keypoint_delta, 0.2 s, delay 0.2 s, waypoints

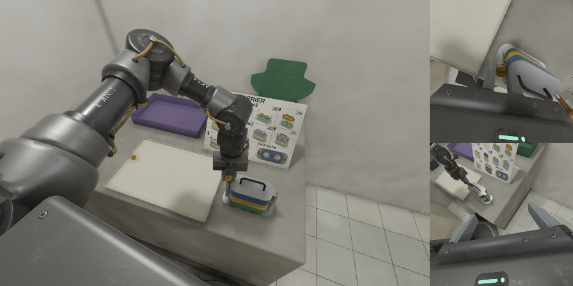R 447 284 132, -31 71 64, 90 0 43, 110. L 50 572 368, 0 100 0, 100 0 -5, 23. Base. Camera 710, 0 73 69, 100 0 0

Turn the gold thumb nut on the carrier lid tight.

R500499500 L500500500490501481511501517 B500500500
